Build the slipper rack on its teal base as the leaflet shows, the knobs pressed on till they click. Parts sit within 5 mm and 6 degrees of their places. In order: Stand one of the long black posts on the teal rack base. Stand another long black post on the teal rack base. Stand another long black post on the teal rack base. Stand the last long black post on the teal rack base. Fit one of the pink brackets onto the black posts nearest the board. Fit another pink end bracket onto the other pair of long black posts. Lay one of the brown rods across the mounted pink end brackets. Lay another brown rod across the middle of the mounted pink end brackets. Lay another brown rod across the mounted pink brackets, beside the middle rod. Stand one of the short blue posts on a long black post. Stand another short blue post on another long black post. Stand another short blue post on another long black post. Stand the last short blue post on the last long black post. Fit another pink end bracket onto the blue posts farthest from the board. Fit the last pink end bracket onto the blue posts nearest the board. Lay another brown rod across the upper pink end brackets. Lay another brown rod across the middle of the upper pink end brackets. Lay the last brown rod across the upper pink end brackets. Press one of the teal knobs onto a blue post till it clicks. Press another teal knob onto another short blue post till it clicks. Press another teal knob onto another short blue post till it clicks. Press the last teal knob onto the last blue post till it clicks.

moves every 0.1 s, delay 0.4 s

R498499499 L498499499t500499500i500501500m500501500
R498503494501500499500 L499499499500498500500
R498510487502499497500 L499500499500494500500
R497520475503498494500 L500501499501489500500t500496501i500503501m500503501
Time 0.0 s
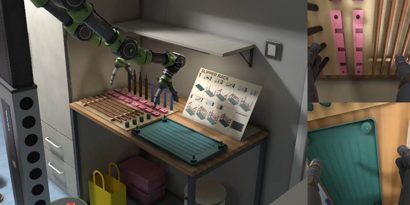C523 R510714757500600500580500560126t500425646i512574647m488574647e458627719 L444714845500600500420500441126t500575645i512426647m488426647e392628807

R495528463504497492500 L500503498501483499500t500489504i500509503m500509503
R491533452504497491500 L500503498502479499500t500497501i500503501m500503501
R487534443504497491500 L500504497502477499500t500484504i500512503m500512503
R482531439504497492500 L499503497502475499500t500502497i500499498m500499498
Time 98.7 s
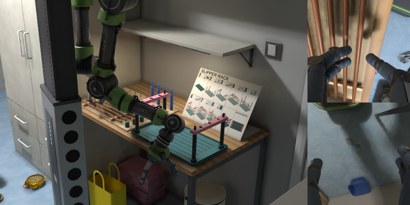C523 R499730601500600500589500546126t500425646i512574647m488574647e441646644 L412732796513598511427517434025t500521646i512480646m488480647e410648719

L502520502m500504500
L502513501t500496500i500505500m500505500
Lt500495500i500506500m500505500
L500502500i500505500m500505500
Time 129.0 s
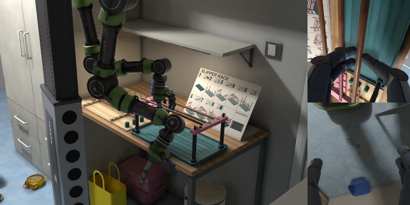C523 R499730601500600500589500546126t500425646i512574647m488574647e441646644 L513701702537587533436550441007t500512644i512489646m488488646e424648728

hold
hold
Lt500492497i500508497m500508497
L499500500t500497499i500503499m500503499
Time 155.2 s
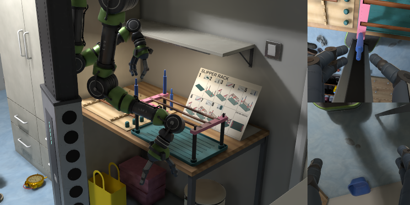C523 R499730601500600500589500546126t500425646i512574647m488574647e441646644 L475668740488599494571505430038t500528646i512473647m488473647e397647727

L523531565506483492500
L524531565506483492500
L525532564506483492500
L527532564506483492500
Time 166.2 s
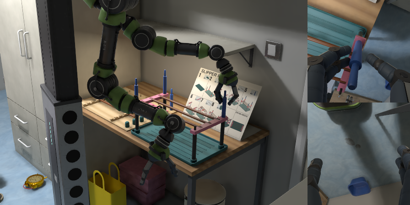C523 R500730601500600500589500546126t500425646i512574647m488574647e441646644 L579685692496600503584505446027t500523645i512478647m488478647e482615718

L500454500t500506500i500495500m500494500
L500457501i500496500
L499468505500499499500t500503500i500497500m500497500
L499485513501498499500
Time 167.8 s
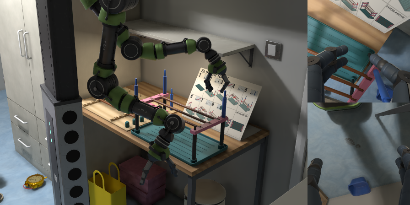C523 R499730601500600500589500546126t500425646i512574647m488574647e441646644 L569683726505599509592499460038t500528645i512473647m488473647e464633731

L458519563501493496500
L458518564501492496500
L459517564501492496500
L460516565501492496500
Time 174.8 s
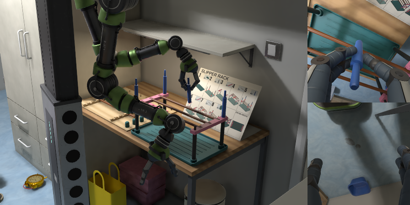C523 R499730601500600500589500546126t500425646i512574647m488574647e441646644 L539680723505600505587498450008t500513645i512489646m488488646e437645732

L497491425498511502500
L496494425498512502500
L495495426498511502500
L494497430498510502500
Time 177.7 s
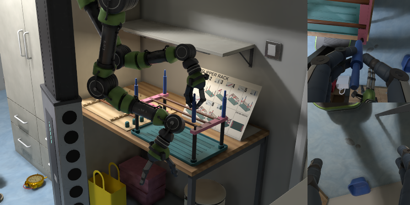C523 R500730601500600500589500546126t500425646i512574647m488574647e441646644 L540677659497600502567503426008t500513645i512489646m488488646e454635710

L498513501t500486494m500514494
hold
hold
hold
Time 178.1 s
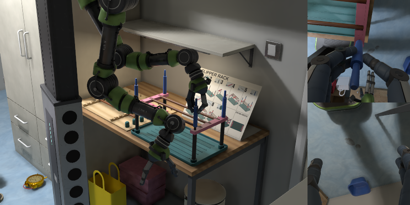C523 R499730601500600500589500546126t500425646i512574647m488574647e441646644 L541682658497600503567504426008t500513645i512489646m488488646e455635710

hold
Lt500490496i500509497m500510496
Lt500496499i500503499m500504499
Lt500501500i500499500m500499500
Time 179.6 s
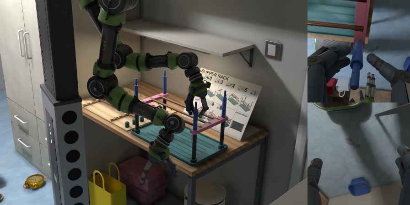C523 R499730601500600500589500546126t500425646i512574647m488574647e441646644 L541685658497600503567504426028t500523645i512478647m488478647e454635710

L500461499t500504500
L500453500t500503500i500497500m500497500
L500455502t500502500i500498500
L500463506500499500500
L501477515500497500500
L503490525500494499500t500501500i500499500m500499500
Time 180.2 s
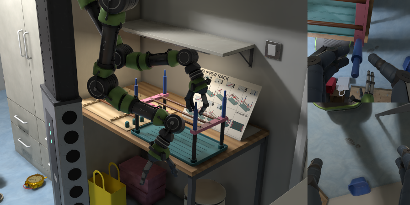C523 R499730601500600500589500546126t500425646i512574647m488574647e441646644 L541677658498600503567504426035t500526646i512475647m488475647e456635709

L505501541500491499500
L506509554500488498500
L506513565499485497500
L505516570499484497500m500499500
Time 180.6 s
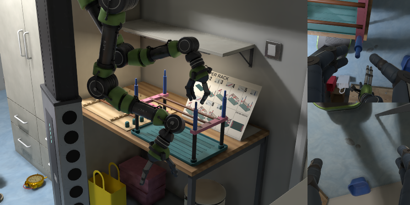C523 R499730601500600500589500546126t500425646i512574647m488574647e441646644 L542667660498600503568504427037t500528646i512473647m488474647e457634710

L504517573499483497500
L502518574500483498500
L500519574500483498500
L498519574500482498500t500501500i500499500
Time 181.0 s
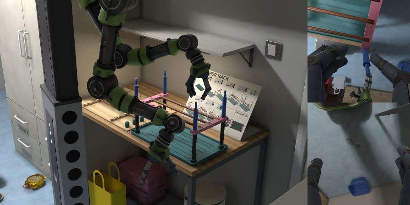C523 R500730601500600500589500546126t500425646i512574647m488574647e441646644 L544669677499600502577502437039t500528646i512473647m488473647e453638718

L496520574500482498500
L495520574501482498500
L493521574501482498500
L492521573501482498500t500501500i500499500m500499500
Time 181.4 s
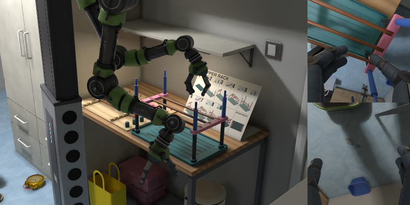C523 R499730601500600500589500546126t500425646i512574647m488574647e441646644 L545675699501600501587499452039t500529646i512473647m488472647e446642726

L490522572501482498500
L488523572501482498500
L486525571501482498500
L484526571500482497500m500499500
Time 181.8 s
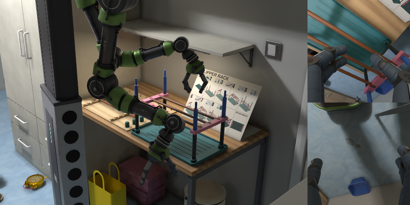C523 R499730601500600500589500546126t500425646i512574647m488574647e441646644 L544682722503600502595498470040t500529646i512472647m488472647e440644732

L482527570500483497500
L480528569501483497500
L479529567501483497500
L477530566501482498500t500501500i500499500
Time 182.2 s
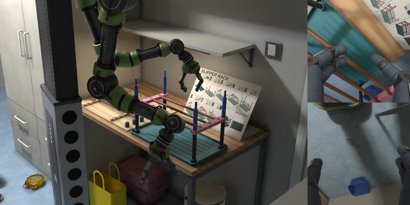C523 R499730601500600500589500546126t500425646i512574647m488574647e441646644 L541689745505600503599496489042t500530646i512471647m488471647e435646736

L475531565501482497500
L473532563501482497500
L469533561501483497500
L464533559501483497500i500499500m500499500
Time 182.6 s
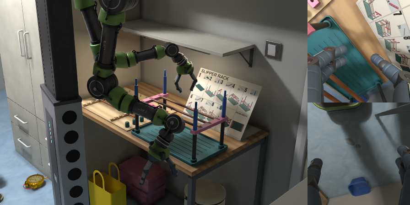C523 R499730601500600500589500546126t500425646i512574647m488574647e441646644 L535698766507600503599493507042t500530646i512471647m488471647e430647739

L459533556501482497500
L456533553501482496500
L452532550502482496500
L449532547502482496500t500501500m500499500
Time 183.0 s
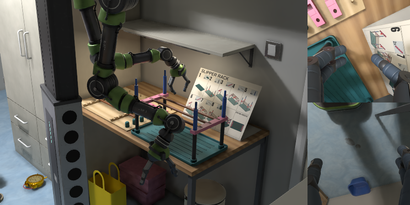C523 R499730601500600500589500546126t500425646i512574647m488574647e441646644 L527708786509599505596490526043t500531646i512470647m488471647e427647741

L446532544502483496500
L445530541502483496500
L445529536502484496500
L449526531501485497500
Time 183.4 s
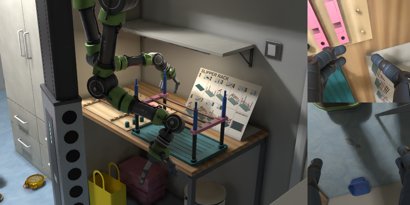C523 R499730601500600500589500546126t500425646i512574647m488574647e441646644 L514719803512599508589486543044t500531646i512470647m488470647e422648741

L458520524501488497500
L468515517501491498500
L480508510
hold
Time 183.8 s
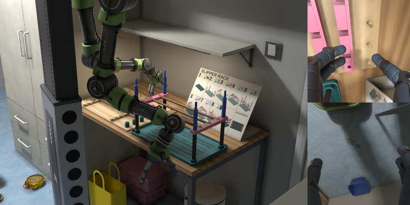C523 R499730601500600500589500546126t500425646i512574647m488574647e441646644 L497728815515598511579481558045t500532646i512470647m488469647e418648740

hold
L498500500
hold
hold
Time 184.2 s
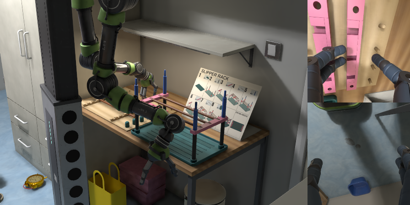C523 R499730601500600500589500546126t500425646i512574647m488574647e441646644 L488733821516598513573479565045t500532646i512470647m488469647e417648739

hold
hold
L500499499
hold
hold
L500499499
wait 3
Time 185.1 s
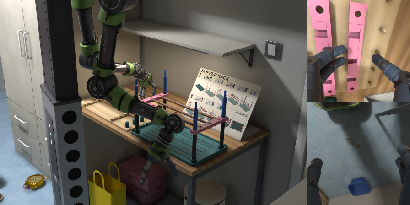C523 R499730601500600500589500546126t500425646i512574647m488574647e441646644 L487733821516598514573479566045t500532646i512470647m488469647e417648739

L499503499498500502500t500499500m500501500
L500508500496500504500i500501500
L500513500494500507500
L500518500493500509500t500498500m500501500
L500519500493500509500t500499500
L500518500493500508500t500496500i500504500m500505500
L500515500494500507500t500494500i500505500m500506500
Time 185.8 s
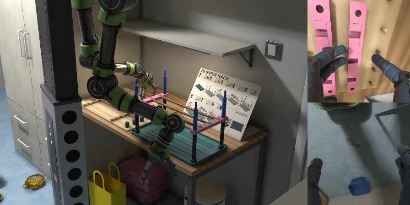C523 R499730601500600500589500546126t500425646i512574647m488574647e441646644 L487734821513598511573482566044t500531646i512470647m488470647e419648741

L500511500495500505500i500505500m500506500
L500507499t500494500i500505500m500506500
L499503500498500502500t500494500i500505500m500506500
L499501499t500494500i500505500m500506500
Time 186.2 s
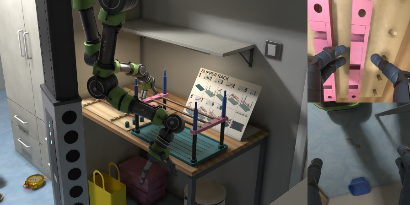C523 R499730601500600500589500546126t500425646i512574647m488574647e441646644 L487741821504600504574494567039t500529646i512472647m488472647e424647748

Lt500500499i500505500m500501500
Lt500495498i500504499m500505498
Lt500487495i500509497m500510496
Lt500480492i500513495m500515495
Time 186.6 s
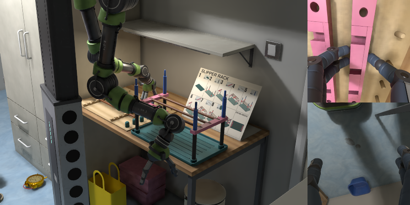C523 R499730601500600500589500546126t500425646i512574647m488574647e441646644 L487743821500600500574500567028t500522646i512478647m488478647e426646750

Lt500479492i500514495m500515495
L499498500501500499500
L499492500503500497500t500481493
L499485499505500494500
L501477497506501493500
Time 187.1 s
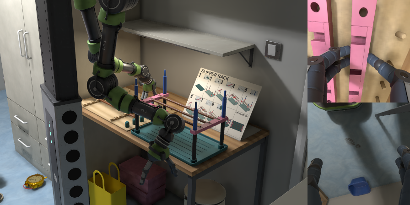C523 R499730601500600500589500546126t500425646i512574647m488574647e441646644 L487743821500600500574500567025t500521645i512479647m488479647e426646750

L503470494506502493500
L509460489506504493500
L515451484506507494500
L520443479506509495500
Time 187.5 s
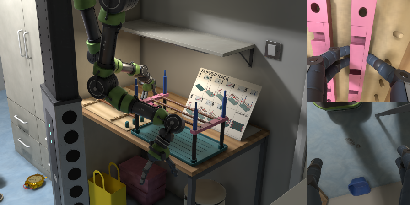C523 R499730601500600500589500546126t500425646i512574647m488574647e441646644 L488741821503600503574496567024t500520645i512479647m488479647e423647747

L523437475506510496500
L524435472506511496500
L525434470505511496500
L525435469505512497500
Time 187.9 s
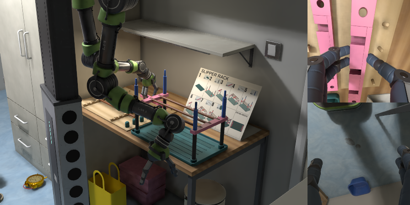C523 R499730601500600500589500546126t500425646i512574647m488574647e441646644 L491729818511599509577486563024t500520645i512479647m488479647e417648739

L525435467505512497500
L525437465505513498500
L525438463505514498500
L525440461505515499500
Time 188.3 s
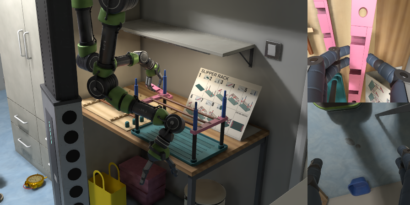C523 R499730601500600500589500546126t500425646i512574647m488574647e441646644 L499709810516598514583479552024t500520645i512479647m488479647e412649733

L525441458505515500500
L526444455505516502500
L526447451504517503500t500482493i500515494m500516494
L526452447504519504500
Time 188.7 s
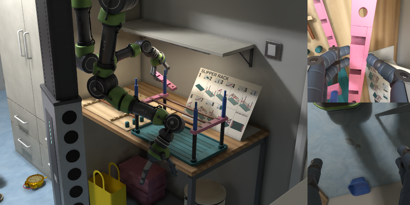C523 R499730601500600500589500546126t500425646i512574647m488574647e441646644 L507689799520596518589475539024t500520645i512479647m488479647e411649732

L525456444503519505500
L526461441502520505500
L527465438502520506500
L528471435501521506500
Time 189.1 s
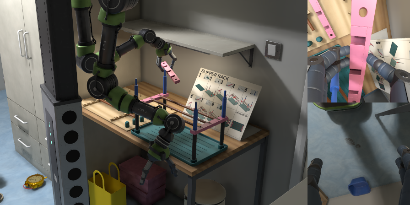C523 R499730601500600500589500546126t500425646i512574647m488574647e441646644 L516672785521596519594475522024t500520645i512479646m488479647e414649734

L529476434501521507500
L529482432500521507500
L529487431499521507500
L529493430499521507500
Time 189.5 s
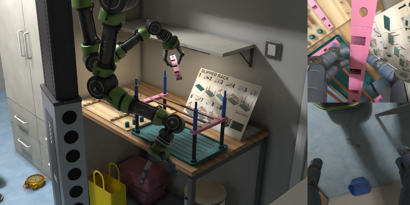C523 R499730601500600500589500546126t500425646i512574647m488574647e441646644 L524660767519596518598480500024t500521645i512479646m488479647e423648736

L529498430498521507500
L529502431497521507500
L528504431497521507500
L528507431497521507500
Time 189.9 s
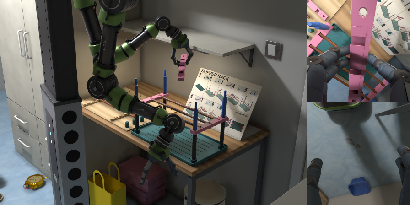C523 R499730601500600500589500546126t500425646i512574647m488574647e441646644 L534655746516598515597488478024t500521645i512479646m488479647e435646734

L528508431496521507500
L528510431496521507500
L528511432495520507500
L526512436495519506500
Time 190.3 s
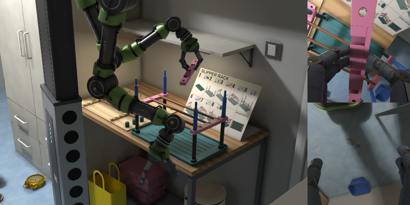C523 R499730601500600500589500546126t500425646i512574647m488574647e441646644 L543656725510599510590495457024t500521645i512479646m488479647e447642730

L523512443495518505500
L518510454496514503500
L513508467497510502500
L507504480498506501500
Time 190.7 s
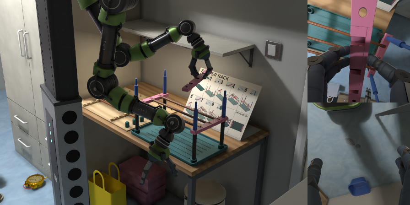C523 R499730601500600500589500546126t500425646i512574647m488574647e441646644 L552659703504600505579500438024t500521645i512479646m488479647e459636724

hold
hold
hold
hold
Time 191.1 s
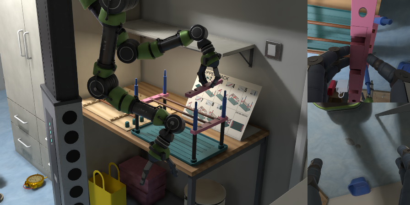C523 R500730601500600500589500546126t500425646i512574647m488574647e441646644 L559663689500600501569501427024t500521645i512479646m488479647e466631720

hold
hold
L498499501
L497499502
hold
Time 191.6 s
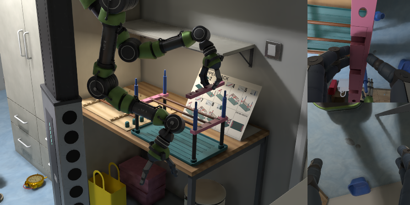C523 R500730601500600500589500546126t500425646i512574647m488574647e441646644 L559663687500600500567500426024t500521645i512479646m488479647e466630720

hold
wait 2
L505500494499500501500
L511501487499501502500
L515502482499501503500
